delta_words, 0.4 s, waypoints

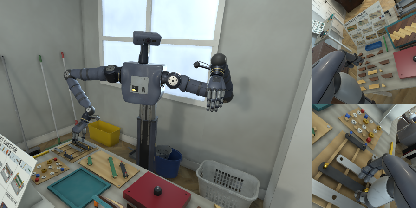R -492 670 1146, 0 100 1, -53 0 -85, 25, tips 15 27 125, 24 67 125, 6 67 126, -10 40 66, -21 39 60. L 264 248 811, 0 100 0, 27 0 96, 96, tips 15 12 123, 21 -106 124, 4 -106 125, -13 -107 122, -28 -104 102. Base. Camera 718, 2 30 95, 100 -6 0

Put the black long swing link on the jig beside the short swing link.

R left 1 down 26 near 1 tipnear 1 ccw 1 open 1t500500500i500501500m500501500r500500501l501500500 L near 1 B500500500
